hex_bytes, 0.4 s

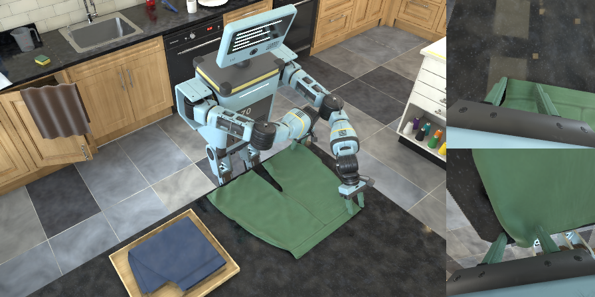R 324 1269 1343, -14 98 12, -81 -4 -58, 60. L 509 1269 946, 23 89 -40, -83 -4 -56, 56. Base. Camera 2229, -3 69 72, 100 4 0

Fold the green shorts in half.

8017FE8178008008007447F17FF81D8008008007DA800800800
